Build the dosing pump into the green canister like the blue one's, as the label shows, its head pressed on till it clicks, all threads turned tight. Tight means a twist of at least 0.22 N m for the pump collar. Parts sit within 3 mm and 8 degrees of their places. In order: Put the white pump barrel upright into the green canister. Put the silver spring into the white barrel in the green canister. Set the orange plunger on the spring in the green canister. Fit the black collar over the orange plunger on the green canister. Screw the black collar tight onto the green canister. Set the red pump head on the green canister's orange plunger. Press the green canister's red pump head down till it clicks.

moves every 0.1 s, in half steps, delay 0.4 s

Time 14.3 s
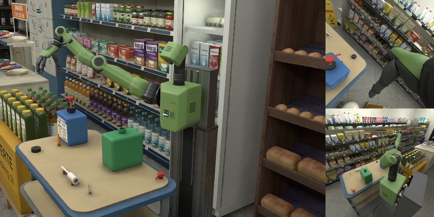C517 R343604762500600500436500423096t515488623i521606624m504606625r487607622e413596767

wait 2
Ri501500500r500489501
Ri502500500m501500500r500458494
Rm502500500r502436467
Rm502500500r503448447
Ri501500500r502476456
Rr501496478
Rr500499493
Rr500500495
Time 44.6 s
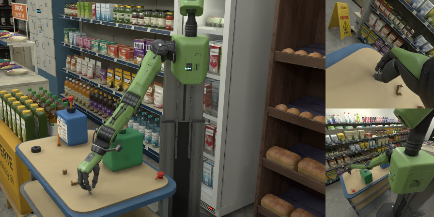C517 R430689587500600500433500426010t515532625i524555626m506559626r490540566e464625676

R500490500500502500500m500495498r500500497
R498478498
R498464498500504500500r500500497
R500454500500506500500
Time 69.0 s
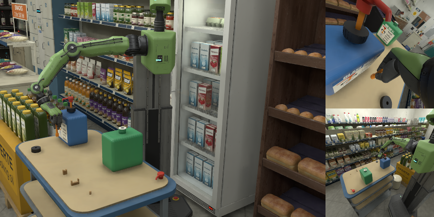C517 R361667709505600499584496446000t515536624i517556625m506545563r490543556e376577759

R502484425482532498500
R512500425480532500500
R520510426479530502500
R528514428479530502500
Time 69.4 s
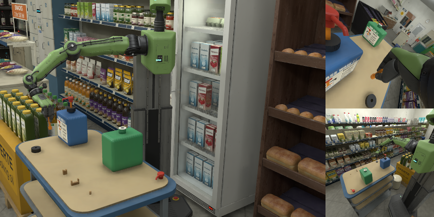C517 R357655695508599490573488433000t515536624i517556625m506545563r490543556e377576758

R533516429479532502500
R536516434479532502500
R540512439479530504500
R545508442481530504500
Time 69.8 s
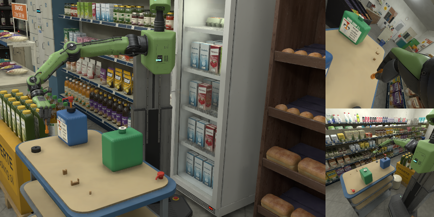C517 R360655679504597475557477421000t515536624i517556625m506545563r490543556e376578760

R548502447481532502500
R549498453481532502500
R552494458483532503500t502512496
R555488463485534501500
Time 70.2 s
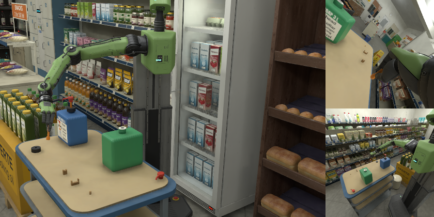C517 R368657665495592461538466414000t515536624i517556625m506545563r490543556e376584763

R560482468488534499500
R563478473490534500500
R572476477492534498500
R581472483497534495500
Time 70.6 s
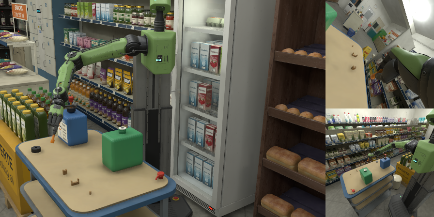C517 R379656655483587453516455412000t515536624i517556625m506545563r490543556e378595765

R590468489502530492500
R595464494508526490500
R598464500511520488500
R597464504513514488500
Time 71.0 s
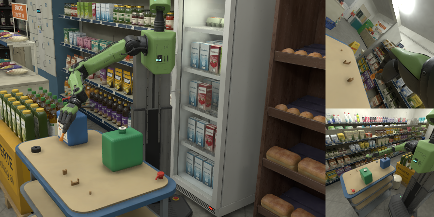C517 R392651650474584453496450413000t515536624i517556625m506545563r490543556e383607765

R594464508515508489500
R594464512517504487500
R593464514517502485500
R595462516518498483500
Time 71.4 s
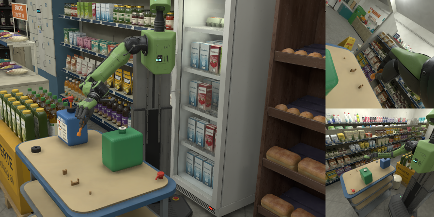C517 R415643650474590464475458413000t515536624i517556625m506545563r490543556e403628755

R594462518520496484500
R590466519520496482500
R576480516520498482500
R559496512522500484500
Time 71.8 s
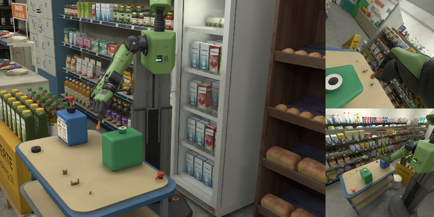C517 R436635653484596476471472409000t515536624i517556625m506545563r490543556e421635743

R535514507519502490500
R516526501514504493500
R506520499
R502508500502500498500
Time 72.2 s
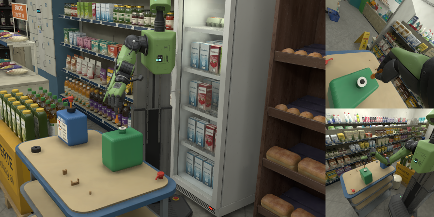C517 R453630657496600491469490405000t515536624i517556625m506545563r490543556e438634734

hold
hold
hold
hold
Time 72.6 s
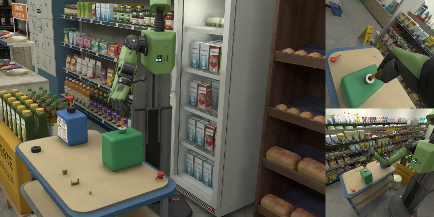C517 R455634658499600497468497405000t515536624i517556625m506545563r490543556e441635733

hold
R498500500
hold
R500500500500500500500
hold
R500500500
R500502500500502498500t504519493i503483493m500500501r500500501
R502506500501504496500t504526489i504476488
R502510500501506496500t504526489i504475488
R502510500
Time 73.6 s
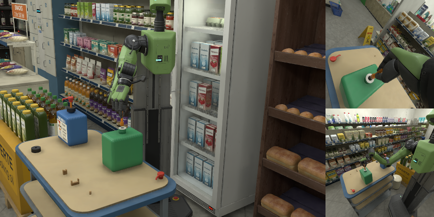C517 R455634658499600497468497405000t515536624i517556625m506545563r490543556e440635733

R502510500500502498500m500500499r500500499
R502510500
R500510500
R500510500
